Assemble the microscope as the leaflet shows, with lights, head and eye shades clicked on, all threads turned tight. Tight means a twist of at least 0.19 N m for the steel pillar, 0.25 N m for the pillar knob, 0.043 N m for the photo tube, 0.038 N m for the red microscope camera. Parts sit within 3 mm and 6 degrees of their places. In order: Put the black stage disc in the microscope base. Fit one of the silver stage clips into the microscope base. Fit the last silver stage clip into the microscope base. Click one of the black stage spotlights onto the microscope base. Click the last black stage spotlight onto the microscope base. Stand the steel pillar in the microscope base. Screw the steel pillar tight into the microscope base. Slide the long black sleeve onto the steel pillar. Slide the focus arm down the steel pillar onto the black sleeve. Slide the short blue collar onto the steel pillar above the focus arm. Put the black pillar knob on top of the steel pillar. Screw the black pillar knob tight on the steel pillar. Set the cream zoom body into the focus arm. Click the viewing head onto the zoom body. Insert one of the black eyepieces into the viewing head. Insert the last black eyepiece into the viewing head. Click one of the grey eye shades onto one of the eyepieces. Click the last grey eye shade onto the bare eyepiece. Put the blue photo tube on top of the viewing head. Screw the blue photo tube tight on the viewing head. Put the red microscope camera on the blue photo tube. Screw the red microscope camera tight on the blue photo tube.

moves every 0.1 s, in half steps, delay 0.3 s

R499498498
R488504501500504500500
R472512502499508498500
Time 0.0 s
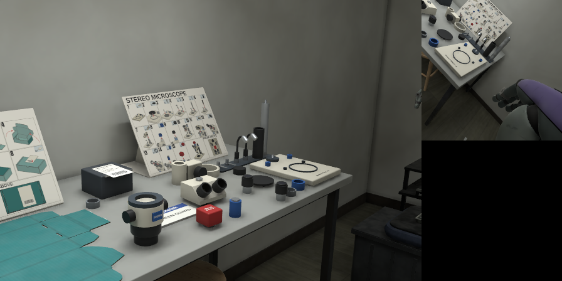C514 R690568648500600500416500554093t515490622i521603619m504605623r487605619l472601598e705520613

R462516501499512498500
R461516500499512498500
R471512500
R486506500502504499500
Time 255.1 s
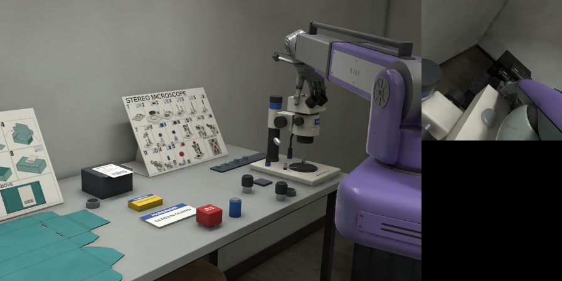C514 R581567660499600498565502576093t516489621i522610614m504607622r487608618l472603597e570518612

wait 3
R501494497
Rt496527502r502492503
hold
hold
Rt497519502i500493502m500492501r501494502
Rt499505501i500498501m500498501r500498501
Rt500499500i500501500m500501500r500501500
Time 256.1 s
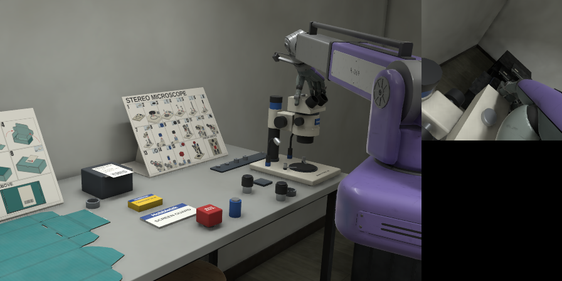C514 R581567660500600498565502576093t516489621i522610614m504607622r487609618l472603597e570518612

Ri500501500l500501499
Rt500500499i500500499m500500499r500501499l500502499
Rt500500499i500501499m500501499l500502499
Rt499497498i500503497m500503497r500504498l500504498
Rt502491495i500508495m500508494r500507496l500506495
Rt501491496i500508495m500508494r500508495
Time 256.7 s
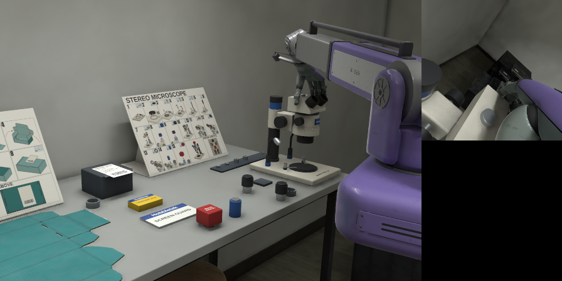C514 R581567660499600498565502576093t516486620i522612614m504609622r487610618l472604597e570518612

Rt498495497r500505496l500505496
Rt498498499i500501499
Rt499500500i499499501
Ri499498502r500499499
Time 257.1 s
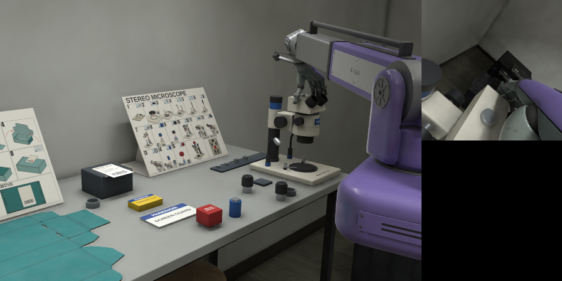C514 R581567660499600498565502576093t517479616i522619609m504616616r487617614l472610592e570518612

Ri500498502m500499500
Ri500497502
hold
hold
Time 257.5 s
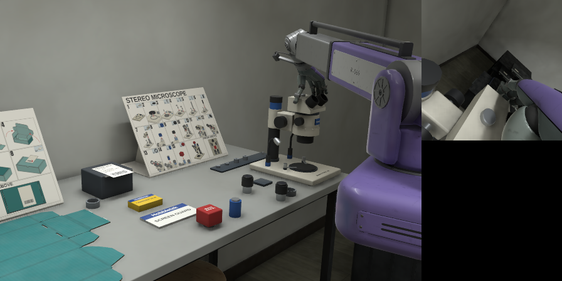C514 R581567660499600498565502576093t515477616i521619609m504618615r487618612l472613590e570518612

R502482499
R499466498
R495454493500498500500
R488456486500494500500
R473464468500486500500
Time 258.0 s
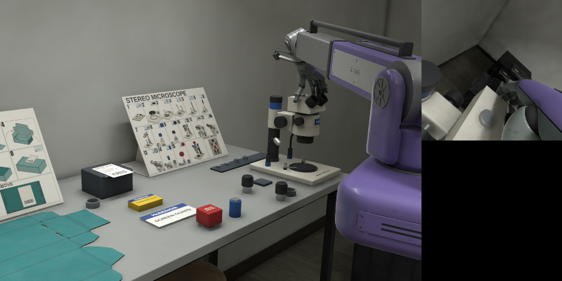C514 R581565660499600498565502576093t515477616i521616611m504617615r487618611l472613590e570517612

R456474450500476500500
R442480436500468500500
R439482432500466500500
R446484438501470502500
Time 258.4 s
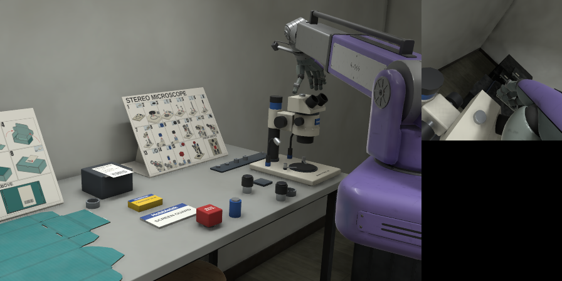C514 R578558656500600498560502580093t515477616i521616611m504617615r487618611l472613590e569510609

R454488447501474502500
R466492460500480500500
R475494471500486500500
R487496485500492500500
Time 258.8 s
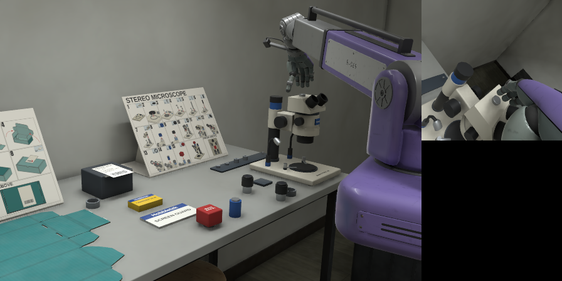C514 R566554643500600499541501591093t515477616i521616611m504617615r487618611l472613590e564508594

R495496493
hold
hold
hold
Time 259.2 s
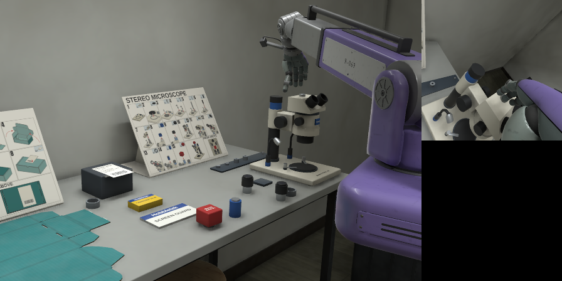C514 R562554638501600499533501594093t515477616i521616611m504617615r487618611l472613590e562507587

Ri500499501
Rt500503502i501496503m500498502r500493503l500499501
Rt500507504i502492506m501494504r500470507l500484510
Rt499510505i502489506m502491506r501433493l503450512
Rt501509504i502490505m502490506r503429471l508430491
Rt502506503i501495503r505450460l509443473
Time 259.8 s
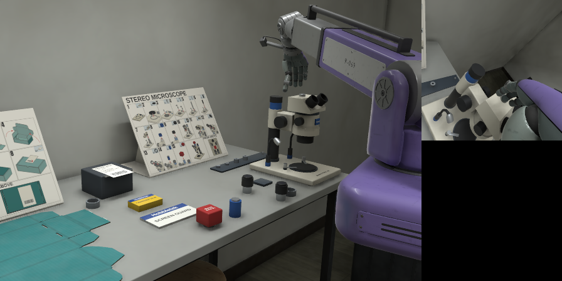C514 R562554638500600499533501594093t515479617i522614613m504616616r487613614l472612591e562507587

Rt503503501l507470471
Rt499501500l503492487
hold
R495506493500496500500t498504500i500497501m500496500l502499495
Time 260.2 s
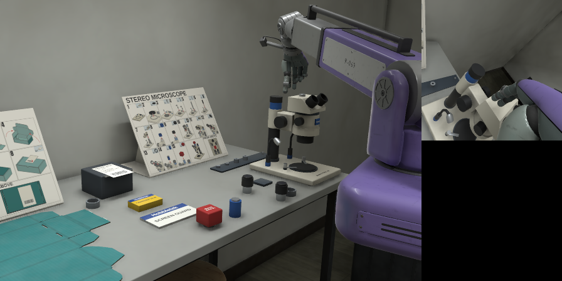C514 R562554638500600499533501594093t516489622i524604619m506605623r491534585l479538582e562507587

R485522486500488500500t499507500i500494502m500493500
R470542474501478502500t500510500i500491502m500490500
R458562463501468502500t500510500i500490502m500489500l501500499
R447578451501462502500t500511500i500491502m500489500
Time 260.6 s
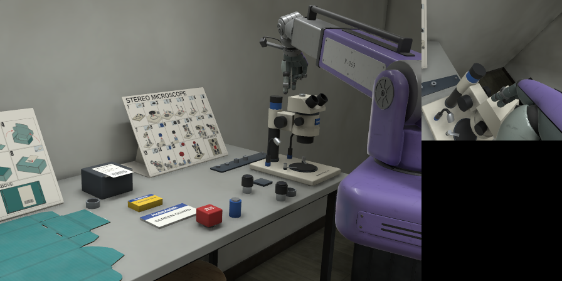C514 R561554638500600499531501595093t515492622i524602620m506603623r491532578l481533573e562507587

R440592444500462500500t500511500i500493501m500489500
R434600439500464500500t500510500i500492501m500490500
R433602437501468502500t500507500i500494500m500495500
R434604436499472503500t500505500i500494500m500496500
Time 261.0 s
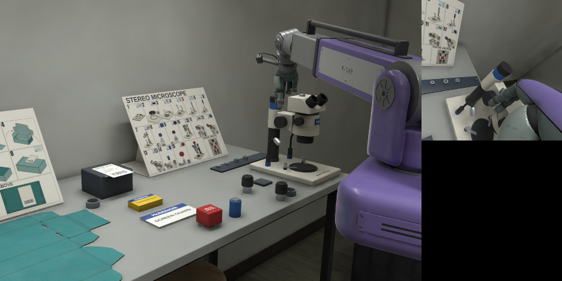C514 R553568630500600499510501600069t515505622i524590623m506589623r491532578l481532571e560517580

R438604438499476503500t500498500i500496500m500498500
R443598445499480503500t500499500
R450590452500486500500t500501500
R461578461500490500500t500505499i500496500m500496499r500499499l501500499
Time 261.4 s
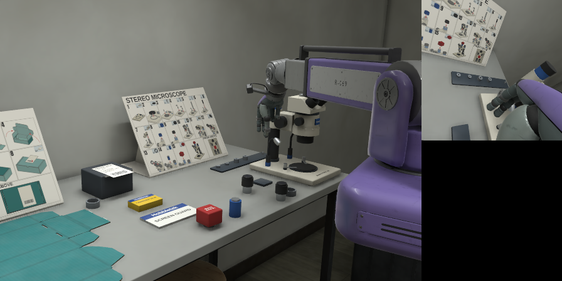C514 R539589618500600500488500599051t515515622i524582623m506581623r491532578l481532571e555535568

R472568473t500501500i500499500m500499500r500499500l501500500
R484554484499496503500i500501500m500501500
R494540492t500499500i500502500
R499524496
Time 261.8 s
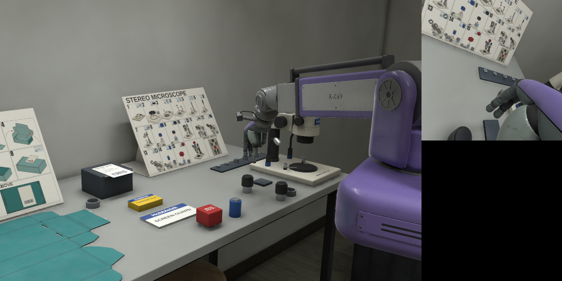C514 R530607609500600500479500598047t515516622i524578623m506578622r491531578l482532570e549550561

R502510499
hold
hold
hold
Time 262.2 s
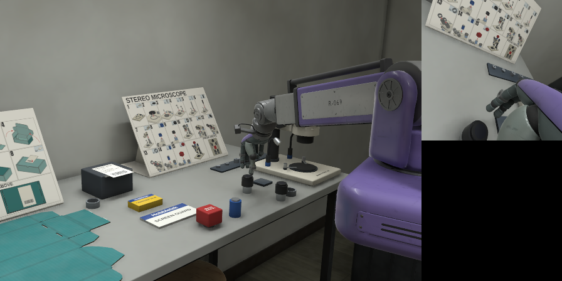C514 R528614608499600500478500597050t515515622i524580623m506580623r491531579l482532570e548558559

hold
hold
R500500500
R501500502
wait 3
R500510500
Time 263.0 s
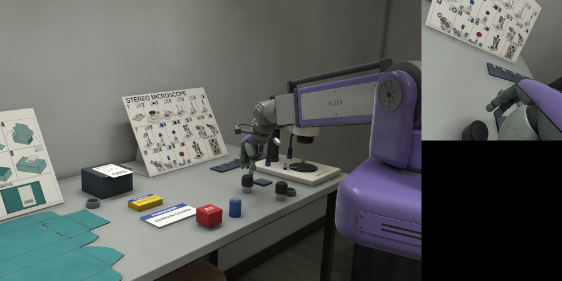C514 R529614608499600500478500598050t515515622i524580623m506580623r491531579l482532570e548558559

R500522500
R500532500
R502534499
R502530499
R502524499t500501500i500498500m500499500
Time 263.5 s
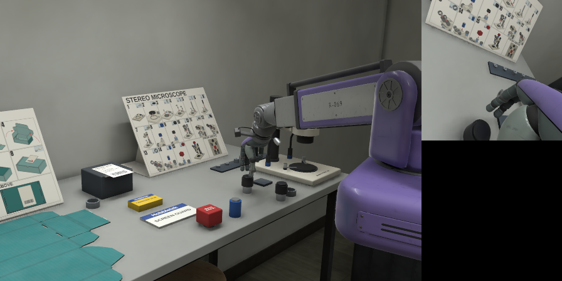C514 R529617608499600500478500597050t515515622i524580623m506580623r491531579l482532570e548560560

R502514499t500504500i500495500m500495500
R500506500
Rt500503500i500495500m500495500
Rt500502500i500495500m500496500
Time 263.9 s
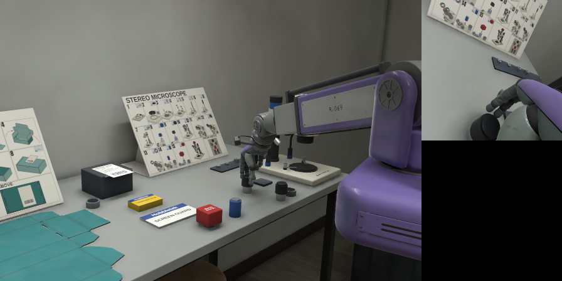C514 R529623608499600500478500598049t515515622i524579623m506579623r491531579l482532570e548565560

Ri500494500m500496500
Rt500503500i500494500m500496500
Rt500504500i500494500m500496500
Rt500505500i500497500m500496500
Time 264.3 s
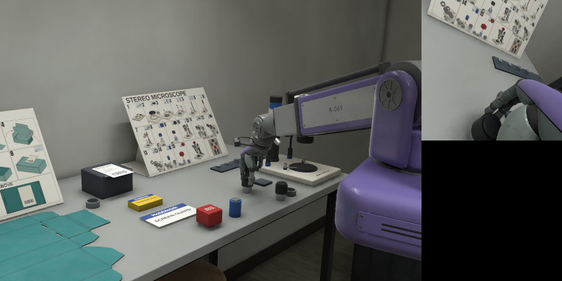C514 R529624608499600500478500598038t515519622i524572623m506573623r491531579l482532570e548566560

Rt500499500i500499500m500496500
Rt500504499i499495499m500499499r500500499
Rt500511498i499492499m500496499r500500497l501500498
Rt501516496i499491498m500495498r500499496l502499496
Rr500499496
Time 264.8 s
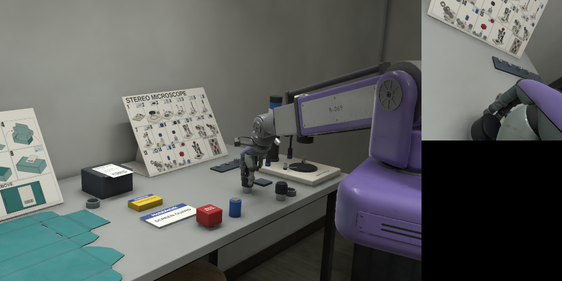C514 R529624608499600500478500598033t515520622i524569623m506569623r491531579l482532570e548566560

Rt502516496i499491498m500494498r500499496l502499496
Ri498490498r500499496l501499496
R502488499m500493498r500499496l501499496
R504470499t502516496r500499496l501499496
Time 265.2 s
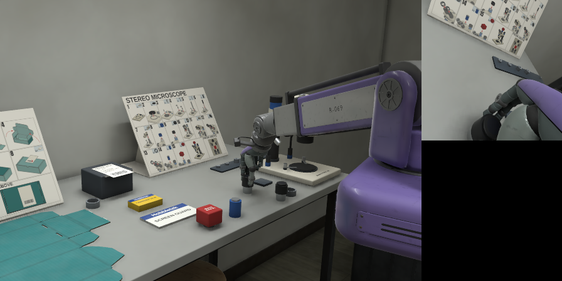C514 R529624608499600500478500598031t515522622i524567623m506568623r492530575l483531566e548566560

R517446503503502501500t503517496i499489498r500499496l501500497
R536426507505502504500r500499496l501500498
R558410511508500509500t503519495m499492497r500499496l500501498
R578404515512500514500t503520494i498488497r500500496
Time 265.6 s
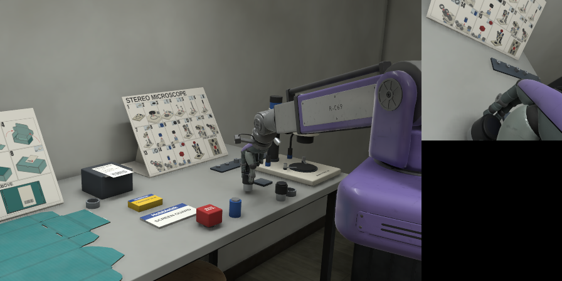C514 R529620608499600500478500598031t515521622i524567623m506568623r492529570l484530561e548564560

R593402519514500517500r500500496l500501499
R598402520517500518500l500500499
R598404520518500519500r500500497
R598404520519500521500
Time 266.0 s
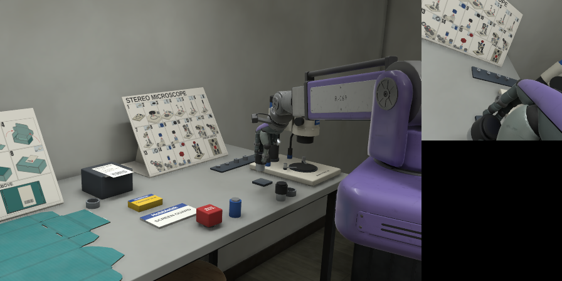C514 R541602611492600506479492597030t515522622i525567623m506567622r492528567l483531558e559552558

R596404520520500523500
R597402521523498523500
R596404527526496524500
R595408532527494525500
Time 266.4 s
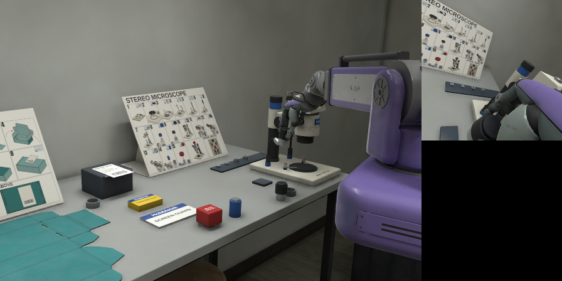C514 R560583616479596518480478595030t515522622i525567623m506567622r492528565l483531557e580541556

R590414540527494525500
R586426548527494525500
R573442554525494522500
R561456558521494520500
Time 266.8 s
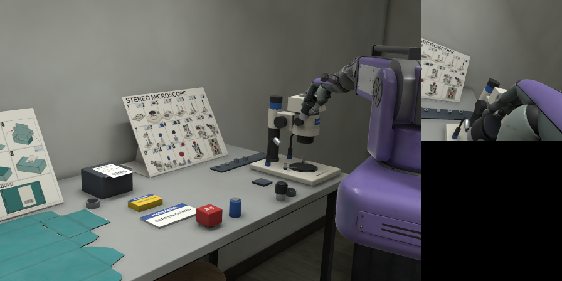C514 R578564622463587533483459589030t515522622i525567623m506567622r492528565l483531557e600533556

R542474551516494516500
R526490545512496511500
R509504535509498506500
R494512523
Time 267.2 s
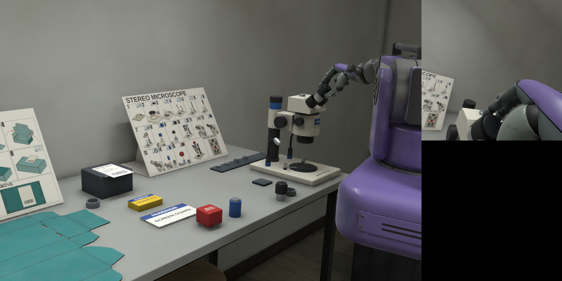C514 R592552633450575543486443581030t515522622i525567623m506567622r492528565l483531557e617531564

R488514511
R492508503
hold
hold
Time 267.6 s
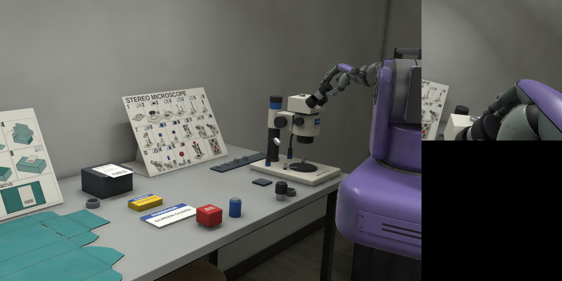C514 R593553639446570546487439578030t515522622i525567623m506567622r492528565l483531557e621535571

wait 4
R496498498
hold
hold
hold
R500500500
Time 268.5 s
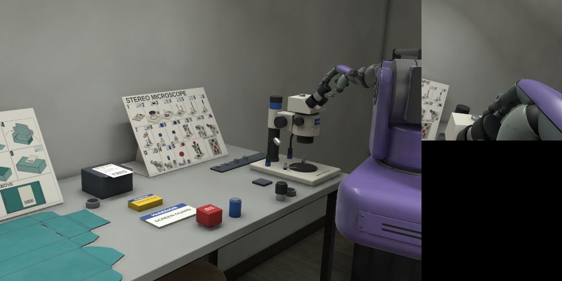C514 R593554639446570546487439578030t515522622i525567623m506567622r492528565l483531557e620536572

R497504502501500502500
R495506503
R492508503
R492508503i497487497r500501498
R491508504
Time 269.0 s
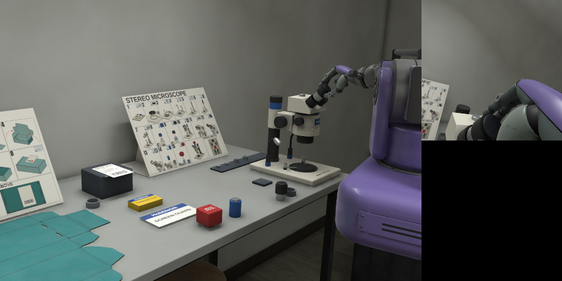C514 R593554640446570546487439578030t515522622i525567623m506567622r492528565l483531557e620536572

R492506506
R493506505
R493506505
R492508503
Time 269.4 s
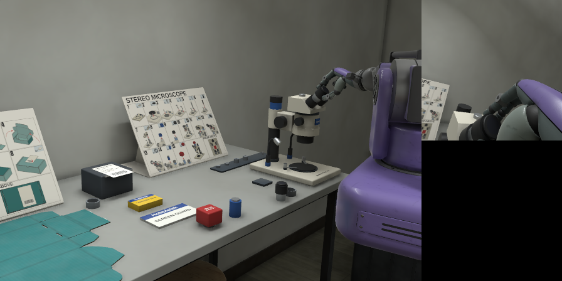C514 R591556641446570546488439578030t515522622i524567623m505567622r492529564l483531556e619538573

R493506505
R493506505
R493506505t502519495m501493498
R494504502
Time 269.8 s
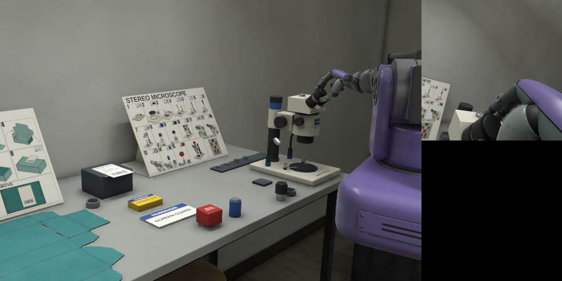C514 R590558642446570546488439578030t515522622i523567623m505567622r492529564l483531556e618539574

hold
hold
Rt501512498i499492499m500495499r500500499
Rt500502500i500499500m500499500r500500499
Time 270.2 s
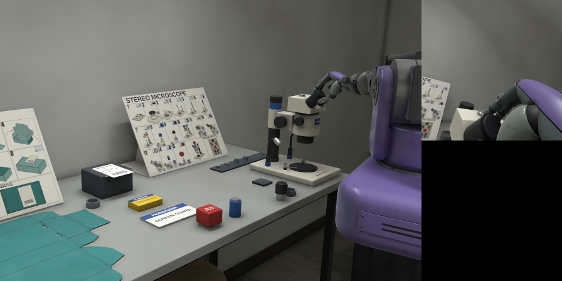C514 R589559643446570546488439578030t515522622i523567623m506568622r492529564l483531556e617541575

Rt500499500i500501500m500501500r499500500
Rr499500500
R498500501i500501500m500501500r500500499
Rt500499500m500501500r500500499
Rt500496500i500504500m500504500
Rt500493500i500510500m500509500r500501506l500501504
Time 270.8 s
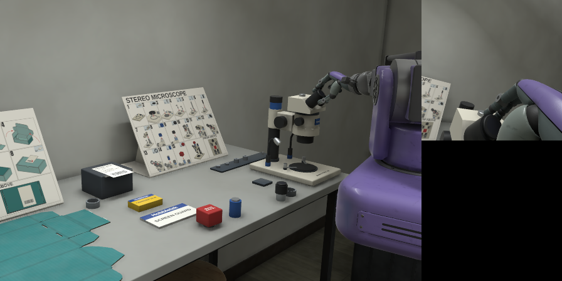C514 R589560643446570546488439578034t515520622i524569623m506569623r492529564l483531556e617541575

Rt500493500i500511500m500509500l500500505
Rt500497500l500501509
Rt500501500m500503500r499501508
Ri500500499r499501507l500501505
Rl500501504
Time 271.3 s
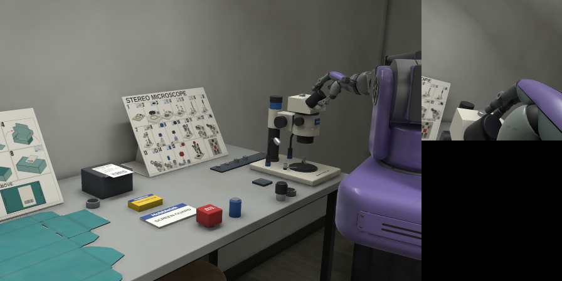C514 R589560643446570546488439578049t515513622i524578624m506577623r492529569l483531560e617541575

Rt500501500r500501502l500501505
hold
R504492492
R515478483
